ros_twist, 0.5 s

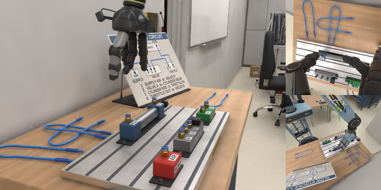R 776 282 188, 18 8 -98, -13 -99 -11, 71, tips 0 -57 176, 30 125 157, 0 38 167, -30 125 157. Base. Camera 604 1073 319, 14 -96 -24, -99 -14 0

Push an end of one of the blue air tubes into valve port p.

twist: {linear: {x: 0.099, y: 0.052, z: -0.161}, angular: {x: -0.22, y: 0.36, z: -0.14}}
gripper: {position: 0.039}
thumb: {thumb_x: 0.000, thumb_y: 0.032, thumb_z: -0.034}
index: {index_x: 0.000, index_y: 0.000, index_z: 0.000}
middle: {middle_x: 0.000, middle_y: -0.020, middle_z: -0.004}
ring: {ring_x: 0.000, ring_y: 0.000, ring_z: 0.000}
cmd_vel: {linear: {x: 0.000, y: 0.000}, angular: {z: 0.000}}
